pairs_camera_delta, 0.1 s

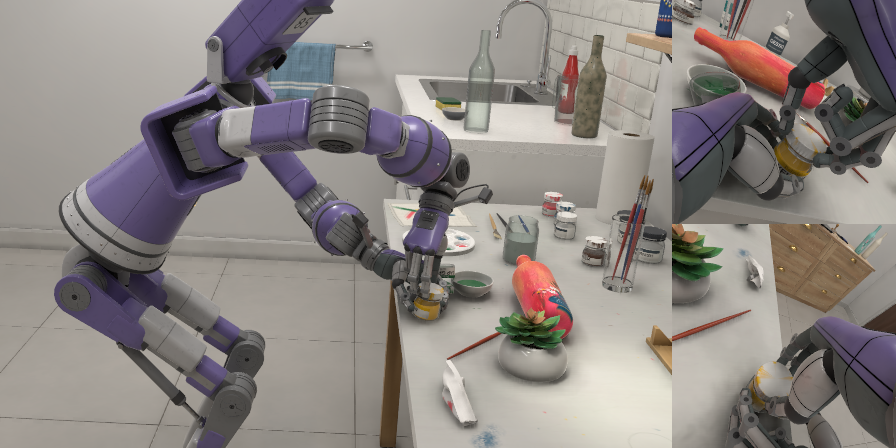R 166 113 1403, -4 95 32, -44 27 -86, 35, tips 17 22 124, 24 76 125, 5 68 124, -10 43 56. L 165 149 1421, 19 73 -66, -97 4 -24, 41, tips 16 -19 124, 23 -76 125, 5 -74 125, -10 -41 62. Camera 612, 4 -95 -32

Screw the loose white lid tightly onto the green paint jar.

R: position x=+1 y=+1 z=+0 rotation rx=+0.6 ry=-13.6 rz=-4.6 grip=-16 thumb thumb_x=+3 thumb_y=+38 thumb_z=-14 index index_x=-3 index_y=-26 index_z=-8 middle middle_x=+1 middle_y=-11 middle_z=-4 ring ring_x=+0 ring_y=+0 ring_z=+0 | L: position x=+0 y=+0 z=+0 rotation rx=+0.0 ry=+0.1 rz=+0.1 grip=-15 thumb thumb_x=+3 thumb_y=-39 thumb_z=-14 index index_x=-2 index_y=+22 index_z=-5 middle middle_x=+0 middle_y=+21 middle_z=-7 ring ring_x=+0 ring_y=+0 ring_z=-3
